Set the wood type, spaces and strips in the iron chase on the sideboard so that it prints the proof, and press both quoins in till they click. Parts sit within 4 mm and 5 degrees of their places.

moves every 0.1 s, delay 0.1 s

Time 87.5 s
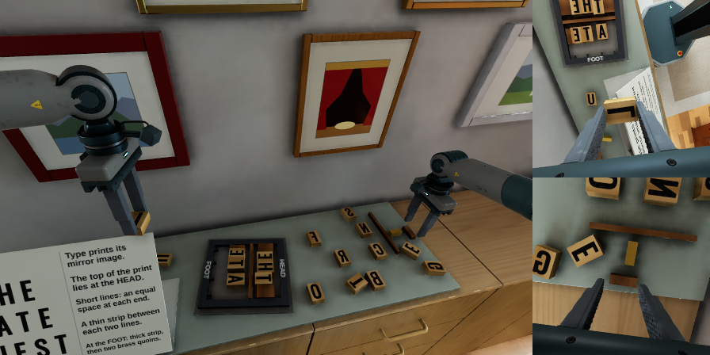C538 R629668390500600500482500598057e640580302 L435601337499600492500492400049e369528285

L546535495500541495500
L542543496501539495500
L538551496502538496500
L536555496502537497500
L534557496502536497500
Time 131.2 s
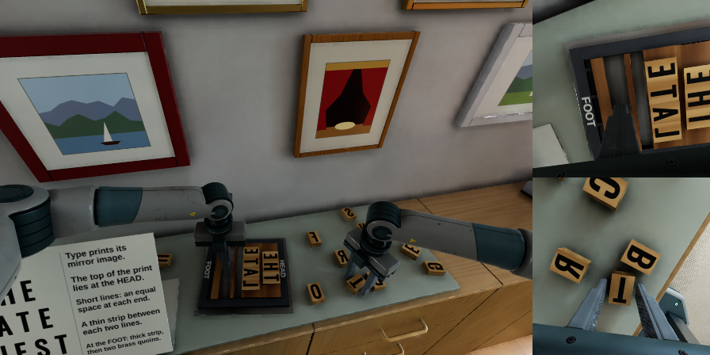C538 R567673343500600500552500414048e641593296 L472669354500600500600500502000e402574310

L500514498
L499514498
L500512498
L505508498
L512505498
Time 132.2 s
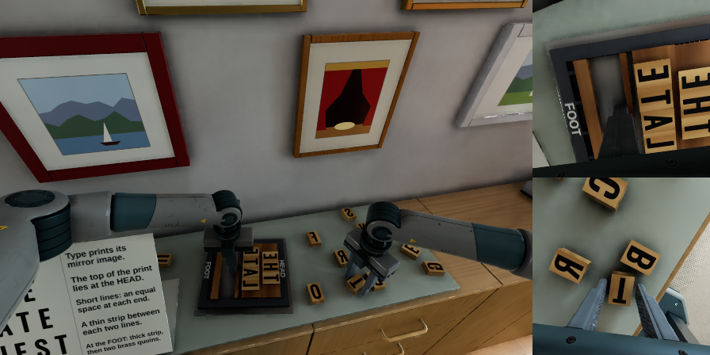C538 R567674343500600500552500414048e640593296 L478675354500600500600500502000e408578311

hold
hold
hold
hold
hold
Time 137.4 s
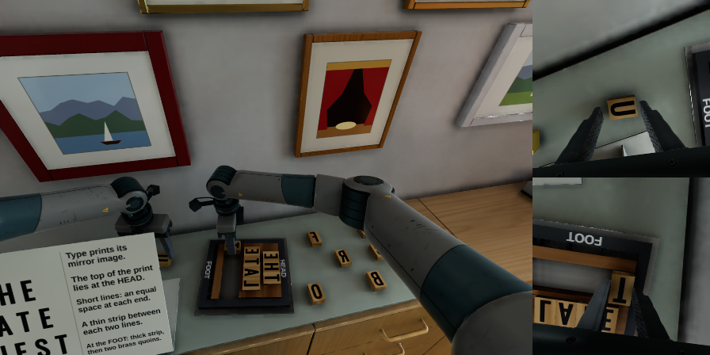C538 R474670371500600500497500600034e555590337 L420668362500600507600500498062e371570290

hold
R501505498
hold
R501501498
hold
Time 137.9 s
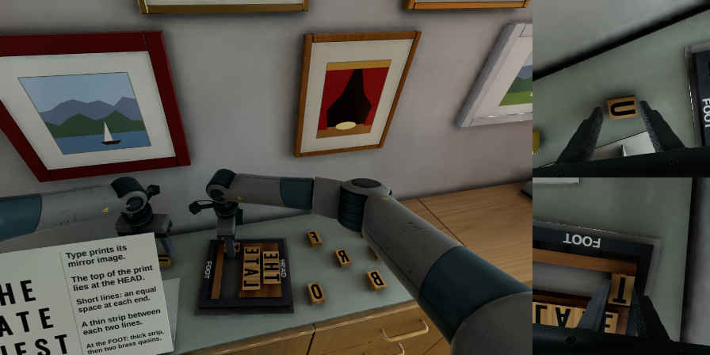C538 R474672371500600500497500600034e554592337 L420668362500600507600500498062e371570290

R501501498500500500500
R501501498500500500510
R501501498500500500503
R501499498
R501492498
R503482499
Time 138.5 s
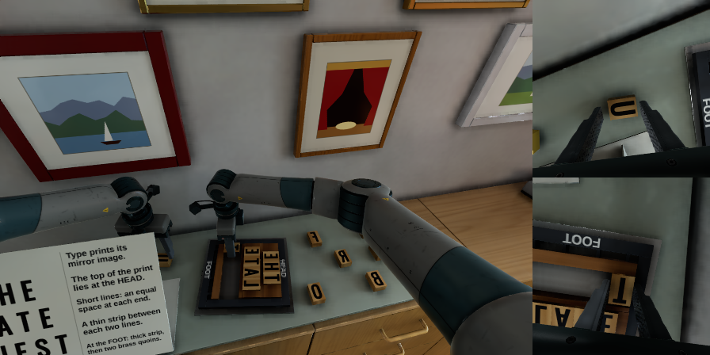C538 R474672371500600500497500600037e554592337 L420668362500600507600500498062e371570290

R515471504501499501500
R530466510501498501500
R550472517502497501500
R566483523502495500504
R576494526503495500500
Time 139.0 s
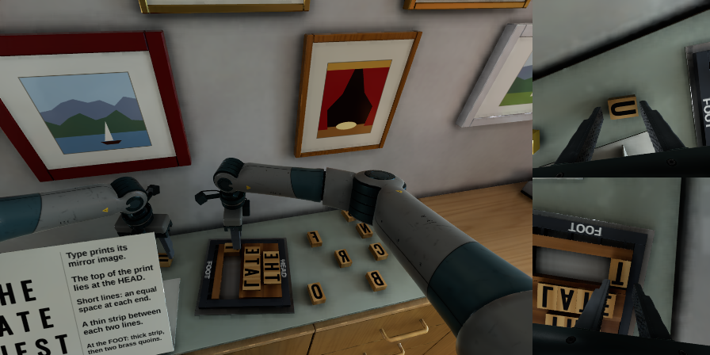C538 R481663374499600501495498600037e562587339 L420668362500600507600500498062e371570290

R580499529503494500500
R581501529503494501500
R581501529503494501505
R581502529503494500500
R581501529503494500500
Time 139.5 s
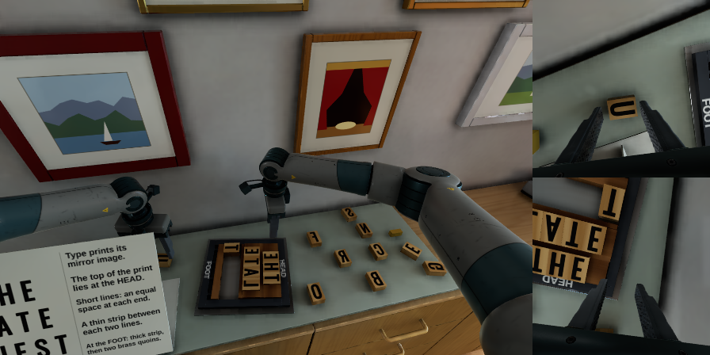C538 R513661386498600506487494599046e591583335 L420668362500600507600500498062e370570290

R581501529503494500500
R581501529504494500504
R581502528504494500500
R581502528504494500503
R581502528504494500500
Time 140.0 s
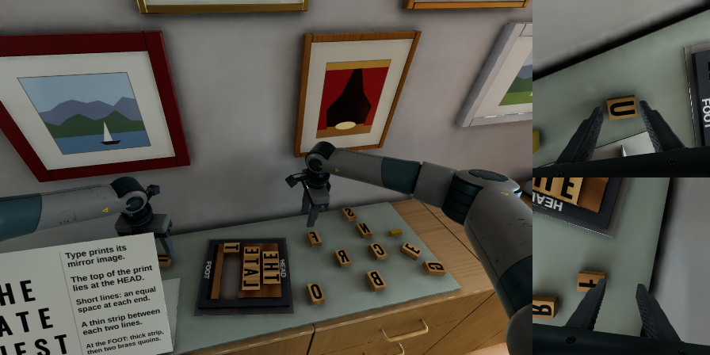C538 R540662396497600509480490597050e607581329 L420667362500600507600500498062e370570290

R580501528504494500500
R578501528504495500500
R573502526503495500504
R557507520503496500500
R537513512
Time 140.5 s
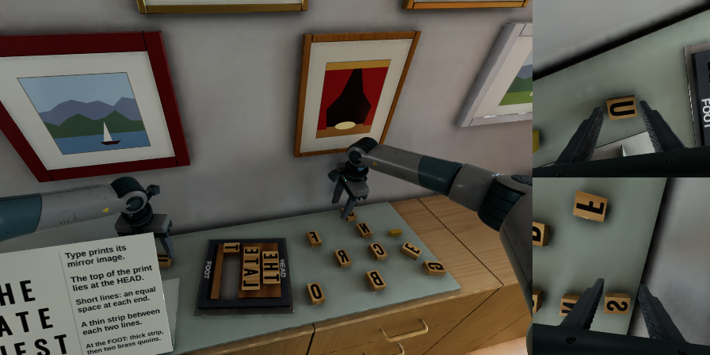C538 R570662408496599513473486595057e619579322 L420667362500600507600500498062e370570290

R519512505
hold
R502503499
hold
hold
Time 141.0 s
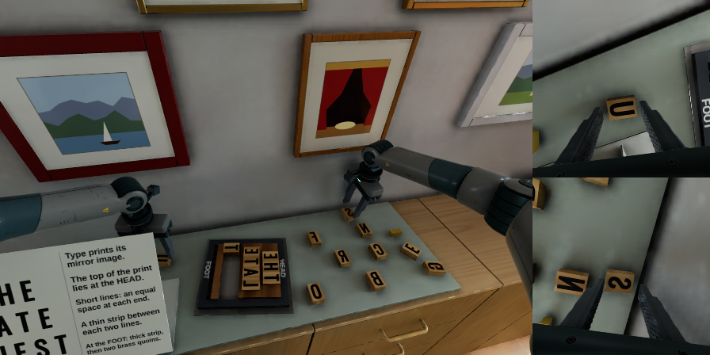C538 R580666411495599515470484594057e621580321 L420668362500600507600500498062e370570290

R499505497
R498510497
R497516497
R498519497
R499519498
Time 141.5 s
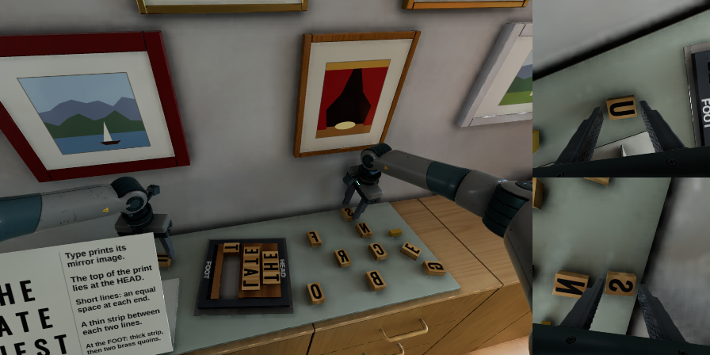C538 R579669411495599515470484594057e620581321 L420667362500600507600500498062e370570290

R500517497
R500511495499500499500
R501504493497500499500
R502498491495500498500
R503496488493500498500
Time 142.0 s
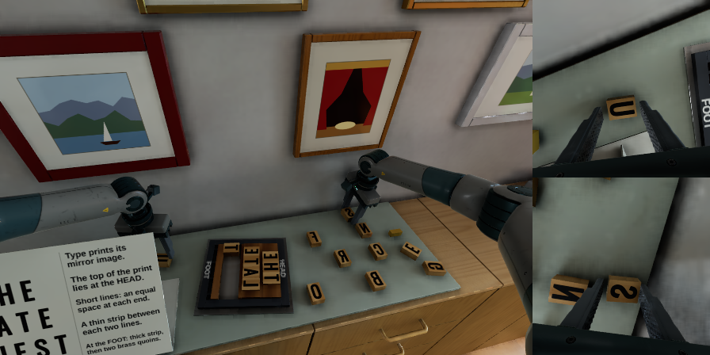C538 R580674410496599512470487595057e618584321 L420667362500600507600500498062e370570290

R503495487492500497500
R503495487492500497500
R502495488492500497500
R502495490493500498500
hold
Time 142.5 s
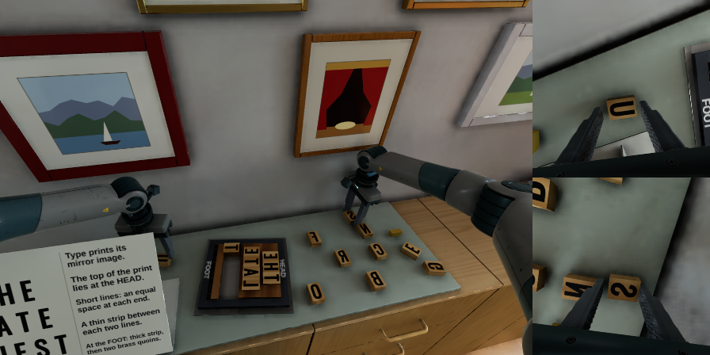C538 R581673406499600503470497595057e616583323 L420667362500600507600500498062e370570290

R500497495
hold
hold
hold
R500500498500500499483
hold
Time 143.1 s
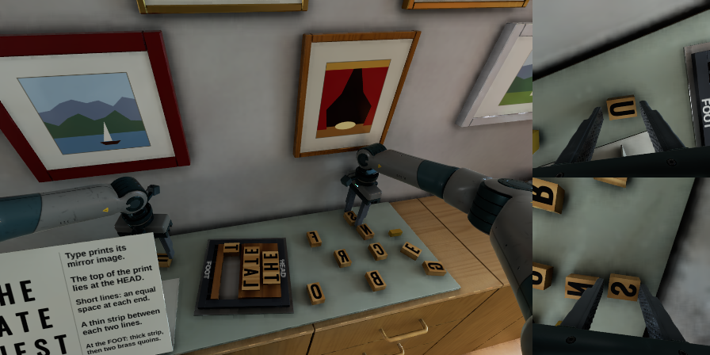C538 R581672405500600500470500595057e615582324 L420667362500600507600500498062e370570290

hold
hold
R500499498
R500492498
R498482498500501500500
R490468495501505500500
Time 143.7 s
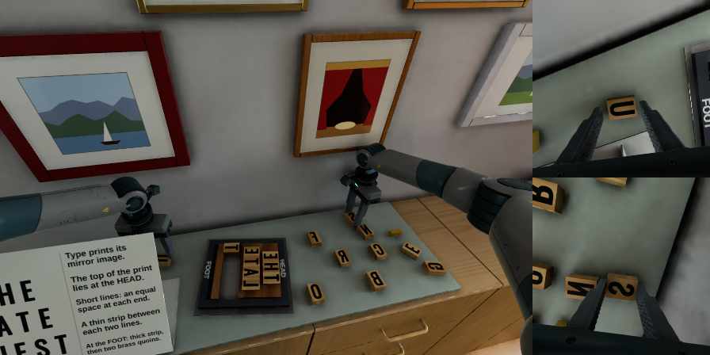C538 R581671405501600500470500595048e615582324 L420667362500600507600500498062e370570290

R479459490501510500500
R462465483500518500500
R449477477500525500500
R439491473499530501500
R435497472500532501500
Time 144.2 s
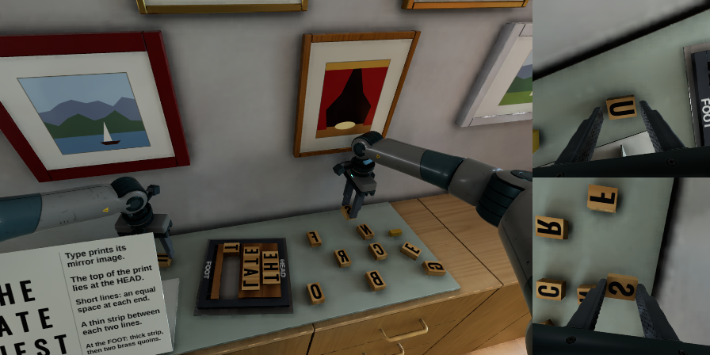C538 R570659401501600501489500599048e616578325 L420667362500600507600500498062e370570290

R434500471500533501500
R433501470500533500500
R433501470500533500500
R433501470500533500500
R434501470500533500500
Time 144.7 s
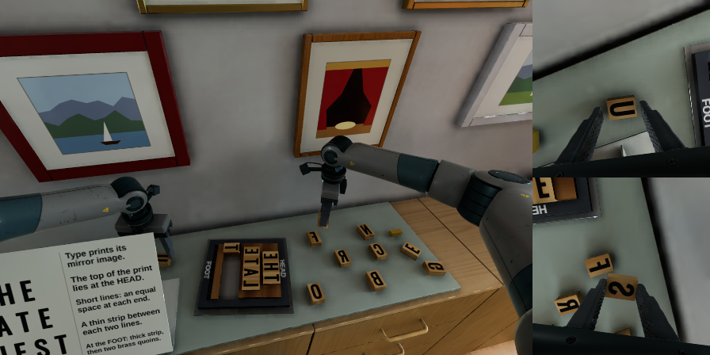C538 R547659392500600500527499596048e610580328 L420667362500600507600500498062e370570290

R434501470500533501500
R433501470500533501500e446512518
R433500471500533501500
R433500471500533501500
R434500471500533500500
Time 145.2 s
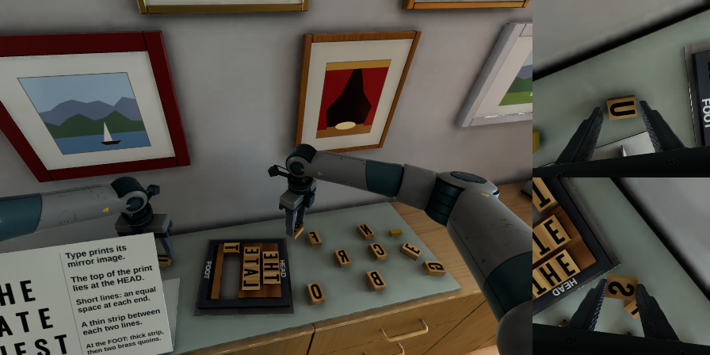C538 R522660381500600500565500576048e596584333 L420668362500600507600500498062e370570290

R434501470500533500500
R434501470500533500500
R434501470500533500500
R434501470500533501500
R436501471500532501500
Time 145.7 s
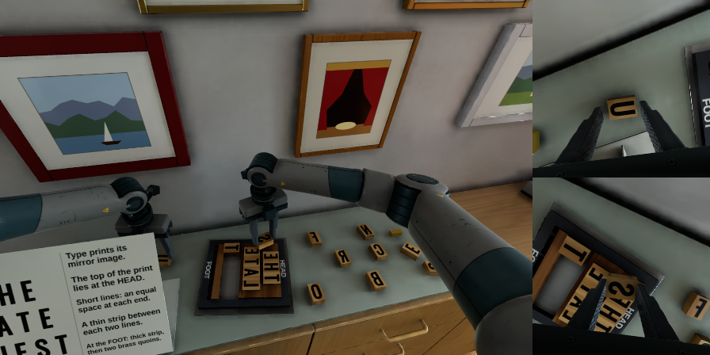C538 R495660370500600500593500537048e574590337 L420668362500600507600500498062e371570290

R440502473501530501500
R454507479501523500500
R470512486501516500500
R485512491
hold
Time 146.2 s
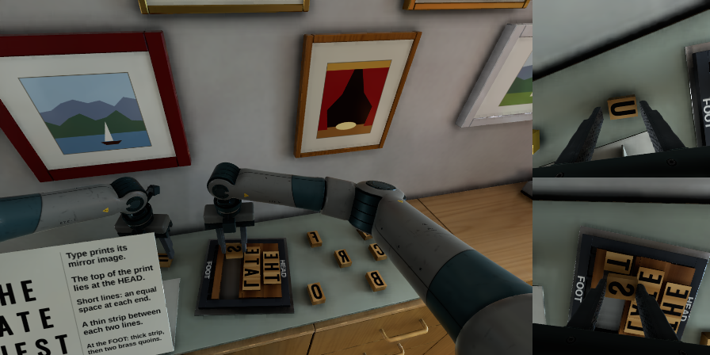C538 R476661362500600500600500506048e560594337 L420668362500600507600500498062e371570290

hold
R501501498
hold
hold
R501504498499500500500
R502508499
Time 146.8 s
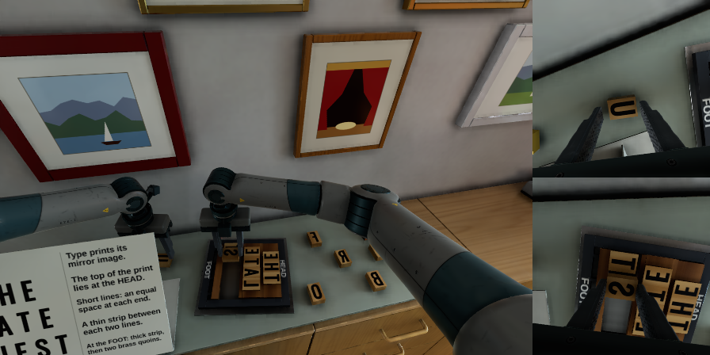C538 R475663361500600501600500503048e559595336 L420668362500600507600500498062e371570290

R502511499
R501513499
R499513498
R498512498
R498511498
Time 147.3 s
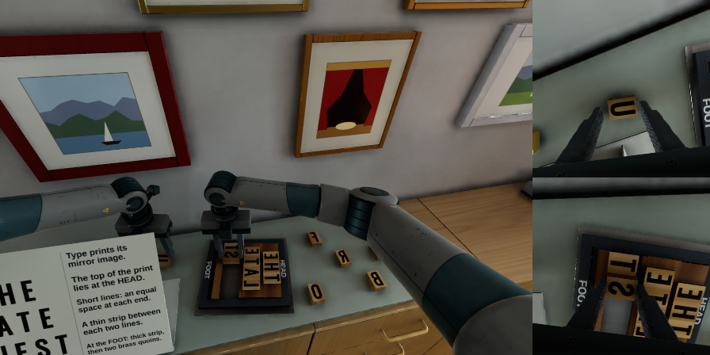C538 R475667362500600500600500503048e558597335 L420668362500600507600500498062e371570290

R499511498
hold
hold
hold
hold
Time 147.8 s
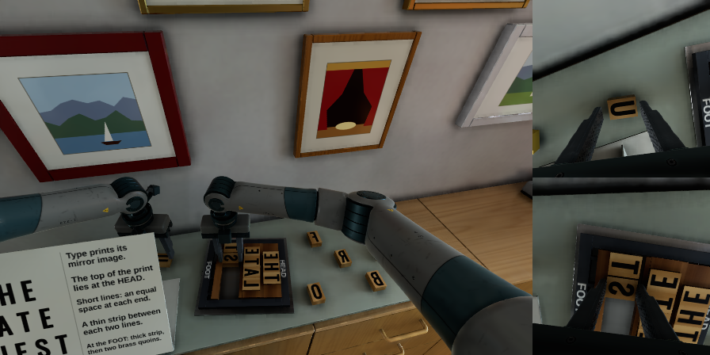C538 R474671361500600500600500503048e557598335 L420668362500600507600500498062e371570290

R501501499500500500510
R501501499499500500503
R501497499
R501489498
R509479499500501500500
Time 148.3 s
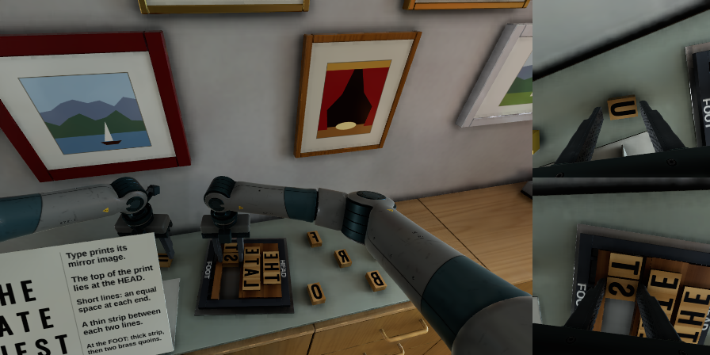C538 R474670361500600499600500503051e557598334 L420668362500600507600500498062e371570290

R524471500501504500500
R544473501500507500500
R562482502500510500500
R574492503500511500503
R580499503500512500500
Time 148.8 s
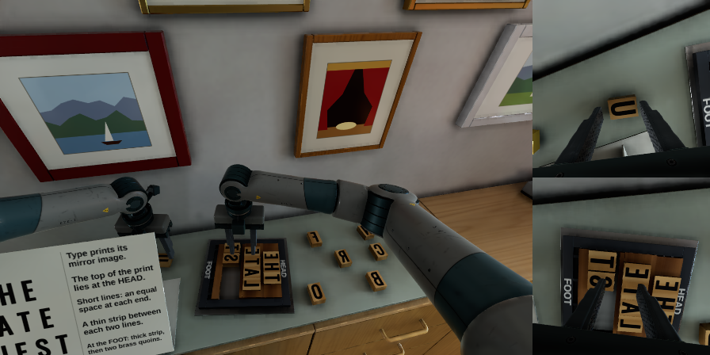C538 R487662362500600500600500495051e568595336 L420668362500600507600500498062e371570290

R582502503500513500500
R583503503500513499500
R583502504500513499500
R583502503500513499500
R583502503500513500500
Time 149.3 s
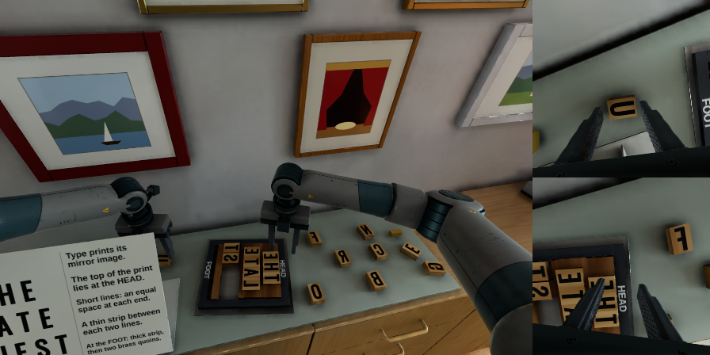C538 R521662365500600500597500477054e601594328 L420668362500600507600500498062e370570290

R583502503500513500500
R583502504500513500503
R582502504499513499500
R582502504500513499500
R582502504500514499500
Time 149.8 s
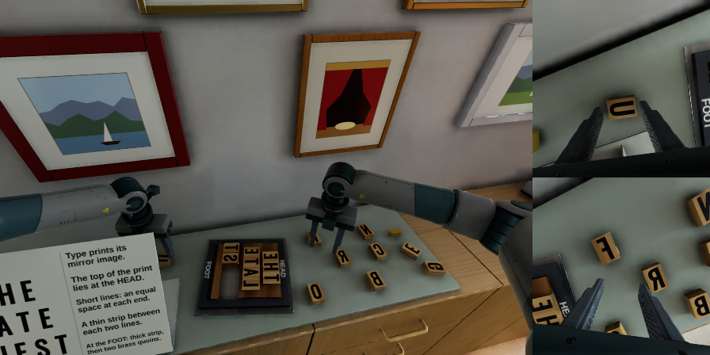C538 R549663367500600500593500462057e620591318 L420668362500600507600500498062e370570290

R582502503500514500500
R583502504500513500500
R582502503500513500503
R582502504500513500500e522487480
R582502504500513499500
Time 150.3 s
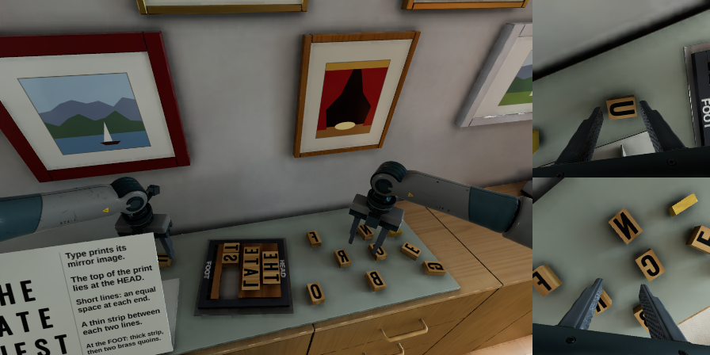C538 R580664368500600500585500447060e638585304 L420668362500600507600500498062e370570290

R582502504500513499500
R581502504501513499500
R578502503501513500500
R566505502501511500500
R547511501
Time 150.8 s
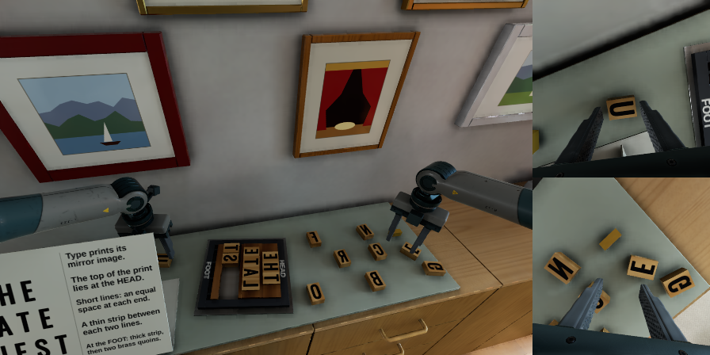C538 R613665371500600500573500432060e650577290 L419668363500600507600500498062e370570290

R527513500500504499500
R512510499500502499500
hold
hold
hold
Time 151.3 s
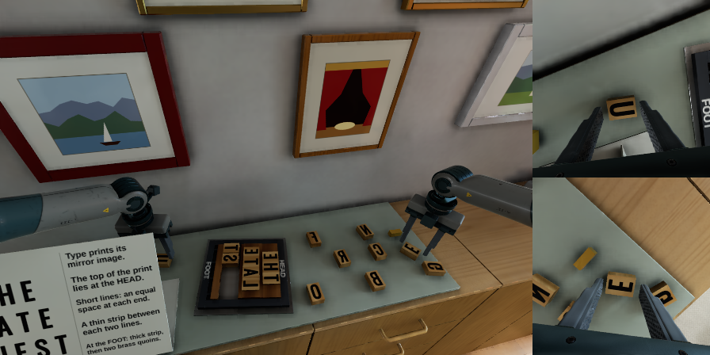C538 R620668371500600500571500429060e650577289 L419668363500600507600500498062e370570290

R499504498
R498508498
R498512499
R498513499
hold
